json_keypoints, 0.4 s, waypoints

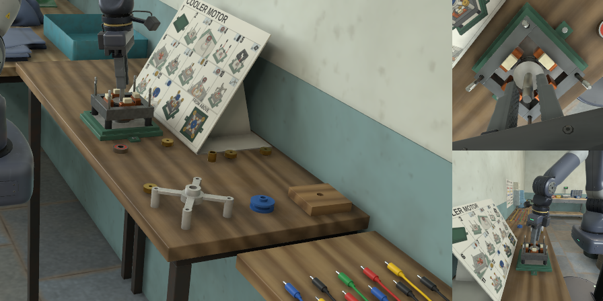R 440 245 931, 11 -7 -99, -49 -87 0, 24. Camera -128 -1303 1442, 45 81 -37, 89 -44 10
{"arm": {"points": [426.6, 253.2, 1049.9, 450.4, 264.3, 930.8, 429.0, 226.3, 930.9]}}

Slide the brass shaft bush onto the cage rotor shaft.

{"arm": {"points": [437.0, 229.4, 1104.8, 459.1, 249.7, 985.4, 440.0, 198.2, 985.7]}}
